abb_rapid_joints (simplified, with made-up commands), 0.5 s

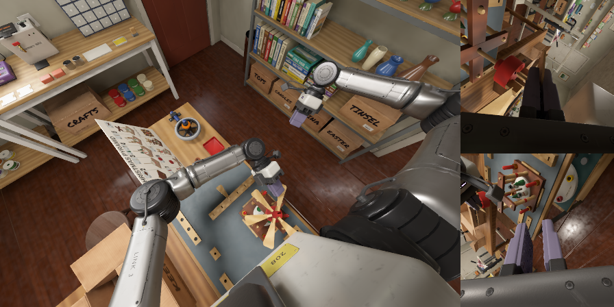R joints -7 85 -6 107 122 -84 -25, 337 -432 330, -24 61 -76, 51 -58 -63, 16. L joints 61 -14 -97 80 129 -81 14, 178 -216 288, -92 -3 -40, -38 -24 89, 1. Torso joints 670. Base. Head -35 68. Camera 207 -33 834, 31 -22 -93, -57 -82 0
T_ROB_R: MoveAbsJ [-7.3,85.2,-6.0,107.4,122.2,-83.7,-25.1], v10, fine, tool0;
T_ROB_R: g_MoveTo 15.8;
T_ROB_L: MoveAbsJ [60.9,-14.1,-96.6,80.4,128.9,-80.7,13.6], v10, fine, tool0;
T_ROB_L: g_MoveTo 1.1;
Set_torso [669.9];
Set_base [0.0,0.0,0.0];
Set_head [-35.0,67.9];

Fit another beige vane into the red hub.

T_ROB_L: MoveAbsJ [60.3,-14.3,-97.0,79.4,128.5,-81.0,12.8], v20, fine, tool0;
T_ROB_L: g_MoveTo 0.0;
Set_base [0.0,0.1,0.0];
